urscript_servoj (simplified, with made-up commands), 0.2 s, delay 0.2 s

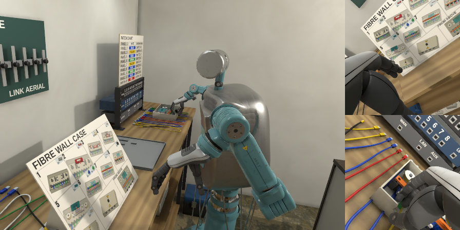R joints 116 131 -103 101 104 -55 -33, 277 -625 44, 6 4 -100, 100 -3 6, 22, tips 15 28 124, 21 66 125, 4 65 125. L joints -25 55 92 120 90 -107 -5, 271 541 199, 0 0 -100, -100 0 0, 96, tips 15 12 123, 21 -106 124, 4 -106 125. Torso joints 210. Base. Camera 305 1091 574, 0 -95 -30, -100 -3 8
right: servoj([2.0307, 2.2794, -1.7988, 1.7669, 1.8088, -0.9604, -0.5807])
right: rq_move(195)
right: set_thumb([0.015, 0.028, 0.124])
right: set_index([0.021, 0.066, 0.125])
right: set_middle([0.004, 0.065, 0.125])
left: servoj([-0.4320, 0.9648, 1.6009, 2.0943, 1.5624, -1.8715, -0.0863])
left: rq_move(0)
left: set_thumb([0.015, 0.012, 0.123])
left: set_index([0.021, -0.106, 0.124])
left: set_middle([0.004, -0.106, 0.125])
set_torso([0.210])
set_base([0.000, 0.000, 0.0000])

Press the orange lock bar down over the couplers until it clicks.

right: servoj([2.0130, 2.2654, -1.7115, 1.7753, 1.7901, -1.0241, -0.5161])
right: rq_move(189)
right: set_index([0.021, 0.067, 0.125])
right: set_middle([0.004, 0.067, 0.125])
set_base([0.000, 0.000, 0.0006])
